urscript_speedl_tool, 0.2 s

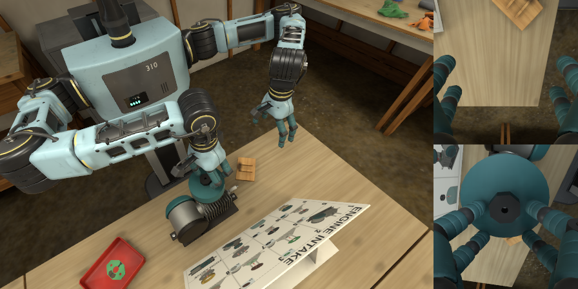R -52 493 282, 0 100 0, -73 0 68, 38, tips 19 -27 131, 19 27 131, -19 26 131, -19 -26 131. L 136 508 440, 0 100 0, -54 0 84, 100, tips 19 58 131, 19 -58 131, -19 -58 131, -19 58 131. Base. Camera 723, -5 79 61, 100 7 0

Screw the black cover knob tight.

speedl(in_tool([0.004, 0.034, -0.003, 0.00, 0.00, -1.85]), a=5) # right
rq_move(168) # right
set_thumb([0.000, 0.000, 0.000]) # right
set_index([0.000, 0.000, 0.000]) # right
set_middle([0.000, 0.000, 0.000]) # right
set_ring([0.000, 0.000, 0.000]) # right
speedl(in_tool([0.000, 0.000, 0.000, 0.00, 0.00, 0.00]), a=5) # left
rq_move(27) # left
set_thumb([0.000, 0.000, 0.000]) # left
set_index([0.000, 0.000, 0.000]) # left
set_middle([0.000, 0.000, 0.000]) # left
set_ring([0.000, 0.000, 0.000]) # left
set_base([0.000, 0.000, 0.00])
